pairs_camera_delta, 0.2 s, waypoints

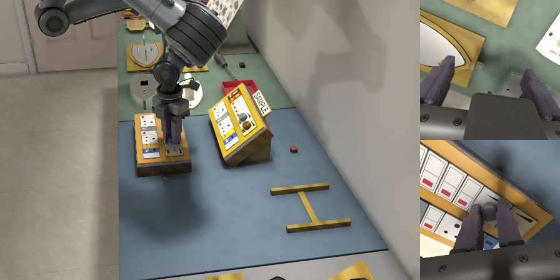R -107 -9 1358, 0 84 54, 82 31 -49, 22. L -174 -379 1776, 6 75 66, 35 60 -71, 94. Base. Camera 789, 0 -84 -54

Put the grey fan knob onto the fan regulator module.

R: position x=-2 y=+9 z=+5 rotation rx=-0.2 ry=+0.1 rz=+0.1 grip=-12 | L: position x=-1 y=+0 z=+0 | base forward=+0 left=+0 turn_left=+0.0
